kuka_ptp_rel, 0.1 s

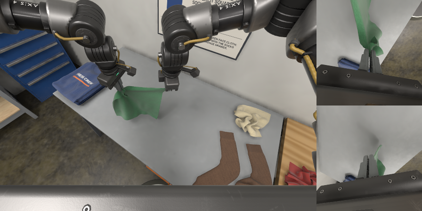R joints 109 6 -109 103 -71 0 91, 530 -44 1127, 25 1 -97, -96 -9 -25, 2. L joints 110 24 -112 110 -70 3 -123, 531 171 1127, 18 -1 -98, -87 47 -16, 5. Torso joints 875. Base. Head 0 54. Camera 123 0 1561, 58 0 -81, 0 -100 0

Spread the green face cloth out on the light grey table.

R: GRIP(0.0)
L: GRIP(0.0)
